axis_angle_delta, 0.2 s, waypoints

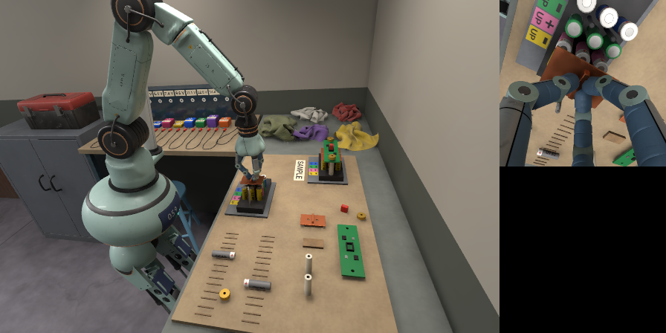R 380 34 976, 1 0 -100, 100 -1 1, 3, tips 0 -13 147, 5 5 146, -7 5 145. Base. Camera 570 -714 1455, -22 84 -50, 97 20 -9

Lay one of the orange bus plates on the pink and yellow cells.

position: -0.1 0.2 -0.3; rotation: -0.56 0.79 -0.25 2.0; gripper: 0.0; thumb: 0.0 0.9 -0.4; index: -0.9 -0.7 -0.6; middle: 0.8 -0.5 -0.5
